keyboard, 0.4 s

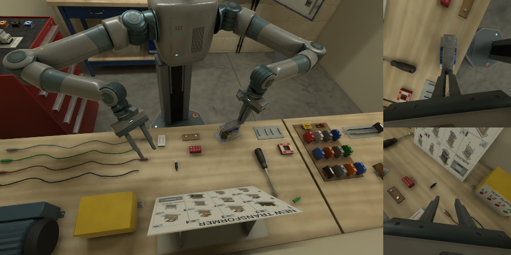R -141 663 339, 39 82 -41, -73 0 -69, 50. L 291 671 534, 0 100 0, -62 0 79, 9. Base. Camera 775, 5 82 57, 100 -6 0

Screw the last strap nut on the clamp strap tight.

L> e48 x2
